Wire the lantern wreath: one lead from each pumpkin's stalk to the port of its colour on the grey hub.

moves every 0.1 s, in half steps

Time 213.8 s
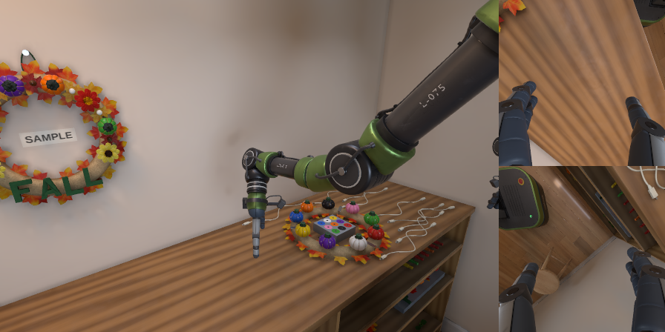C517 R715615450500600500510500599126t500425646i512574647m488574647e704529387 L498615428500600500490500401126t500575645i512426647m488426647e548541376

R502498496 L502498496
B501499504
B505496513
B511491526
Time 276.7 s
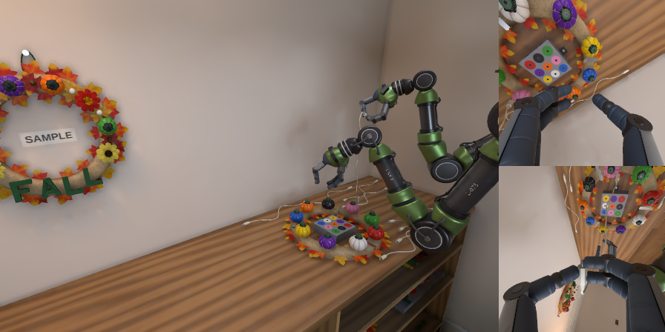C517 R612537517433574499547542422005t500489628i512510630m488512630e683585491 L565594485476592530404473507030t500524645i512477647m488477646e632613425

R571374521545488517500t500507496i500493496m500491494
R591388531546492508500
R604402541544494503500
R614418549540498497500
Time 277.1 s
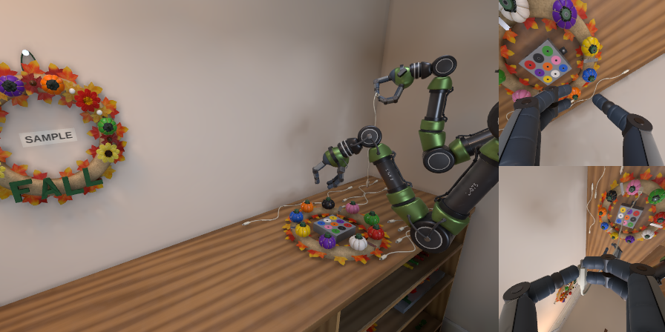C517 R626519523429569513548561437005t500488628i512510630m488511630e681578499 L565594485476592530404473507030t500524645i512477647m488477646e632613425

R620432554535500495500
R627446559531502493500
R630456563526502494500
R634466564522502494500
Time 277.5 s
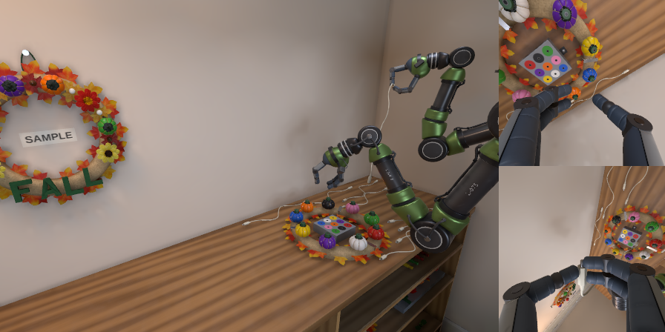C517 R642511531431568524549569447005t500488628i512510629m488511630e685571512 L565594485476592530404473507030t500524645i512477647m488477646e632613425

R633472566520502493500
R635478567516502494500
R633484566513502495500
R631488565509502495500
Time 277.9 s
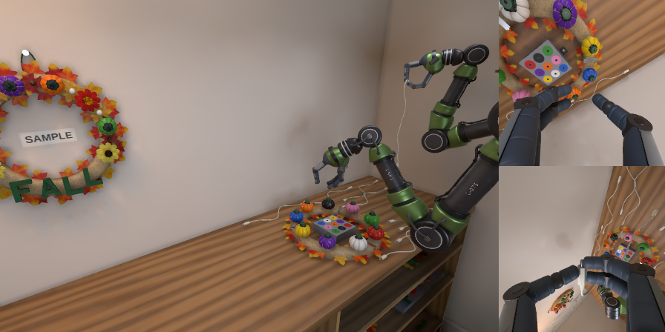C517 R665507544433568532551572454005t500488628i512510629m488511630e701567529 L565594485476592530404473507030t500524645i512477647m488477646e632613425

R627490564508502497500
R623494560
R613498556
R602500551
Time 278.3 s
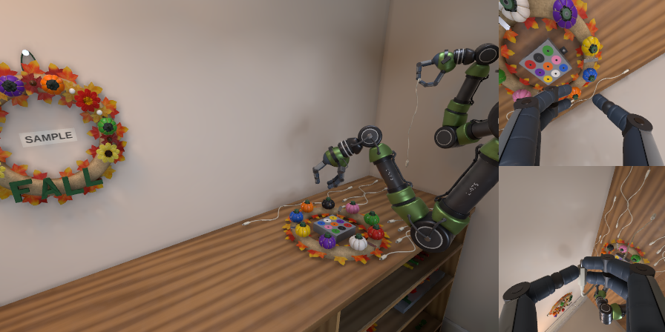C517 R684507554434567534552573455005t500488628i512510629m488511630e723566540 L565594485476592530404473507030t500524645i512477647m488477646e632613425

R586500542
R559500529
Rt500507497i500495498
hold
